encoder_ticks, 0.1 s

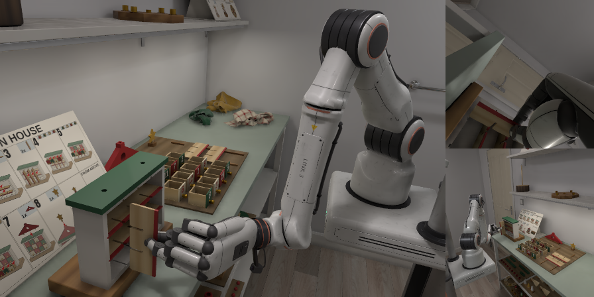R joints -56 42 130 159 107 55, 506 455 993, 99 10 7, -10 99 7, 0, tips 21 57 176, 23 76 178, 9 64 89, -14 60 79, -31 59 72. Torso joints 568. Base. Camera 232 948 1427, 27 -88 -38, -94 -32 7
1416,2526,3533,3856,3265,2677,0,21,57,176,23,76,178,9,64,89,-14,60,79,-31,59,72,568,0,0,2048

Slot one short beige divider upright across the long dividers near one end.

1417,2530,3528,3859,3268,2674,0,23,74,170,26,60,172,9,64,89,-14,61,79,-31,59,72,568,0,0,2048
